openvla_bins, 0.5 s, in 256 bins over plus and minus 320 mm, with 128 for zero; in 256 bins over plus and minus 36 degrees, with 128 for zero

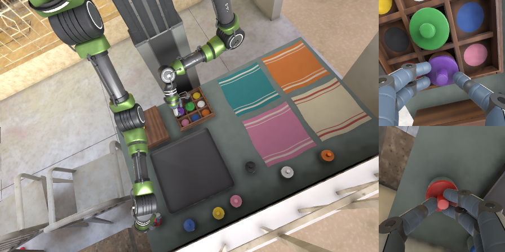R -156 430 994, 20 37 90, 56 -80 21, 5, tips 0 -13 145, 12 11 146, -12 7 146. L -57 -89 1176, 20 37 91, 4 92 -39, 30, tips 0 24 145, 12 -23 146, -12 -23 146. Base. Camera 1081, -20 -38 -90

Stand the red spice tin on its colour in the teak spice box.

128 128 127 128 128 128 0 128 128 128 128 128 128 128 128 128 127 125 110 126 127 125 61 128 128 128 128 128 128 128 128 128 128 128 128
